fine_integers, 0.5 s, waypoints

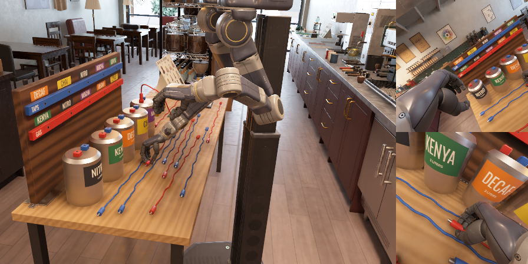R 349 -144 16, 12 18 -98, 96 -25 7, 11, tips 15 33 124, 21 62 125, 4 57 125, -13 54 122, -27 55 109. L 284 269 395, 37 -30 -88, -78 41 -48, 26, tips 15 -26 125, 21 -67 125, 4 -68 125, -12 -68 121, -28 -70 109. Base. Camera 327 1263 734, -13 -92 -37, -99 12 4
34949,-14412,1647,-24165,-18760,-3188,1110,1550,3320,12442,2097,6174,12497,368,5686,12535,-1269,5377,12170,-2736,5523,10935,28394,26902,39469,-14642,24857,-6953,2635,1533,-2627,12468,2093,-6735,12516,358,-6789,12541,-1228,-6820,12146,-2755,-6963,10915,0,0,0

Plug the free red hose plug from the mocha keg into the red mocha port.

34771,-14482,1329,-24159,-18704,-3116,0,1850,6320,11142,1997,4574,11997,448,4767,12202,-1274,5197,12193,-2769,5485,10938,28405,26899,39480,-14650,24865,-6946,2665,1492,-2543,12493,2086,-6776,12523,398,-6796,12455,-1253,-6855,12108,-2707,-7034,10873,14,-1,0
